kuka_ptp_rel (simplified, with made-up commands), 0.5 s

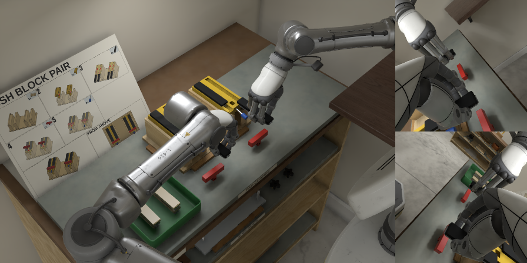R joints 77 83 -69 116 125 -60 -49, 545 -269 131, 3 -2 -100, -2 100 -2, 19, tips 16 34 134, 24 69 135, 6 69 135, -11 43 71. L joints 81 36 -65 111 90 -59 -1, 548 -97 131, 2 -1 -100, 2 100 -1, 19, tips 16 -34 134, 26 -69 135, 7 -69 135, -11 -43 71. Torso joints 644. Base. Camera -17 533 1127, 48 -47 -74, -70 -71 -1

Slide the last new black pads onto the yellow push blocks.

R: PTP_REL {A1 0.34, A2 -3.65, A3 -0.12, A4 -7.09, A5 1.90, A6 -1.97, A7 -2.72}
R: GRIP(4.3)
R: SET_thumb({thumb_x -0.9, thumb_y 3.5, thumb_z -0.8})
R: SET_index({index_x 0.5, index_y 0.4, index_z 0.3})
R: SET_middle({middle_x 0.1, middle_y -0.8, middle_z -0.7})
R: SET_ring({ring_x 0.0, ring_y -0.1, ring_z -2.7})
L: PTP_REL {A1 -0.47, A2 -1.35, A3 1.46, A4 -6.71, A5 4.07, A6 -0.31, A7 -6.36}
L: GRIP(4.3)
L: SET_thumb({thumb_x -0.8, thumb_y -4.7, thumb_z -1.2})
L: SET_index({index_x -0.1, index_y 3.3, index_z -1.1})
L: SET_middle({middle_x -0.4, middle_y 0.5, middle_z 0.6})
L: SET_ring({ring_x 0.0, ring_y 0.0, ring_z -3.1})
SET_torso({t1 1.9})
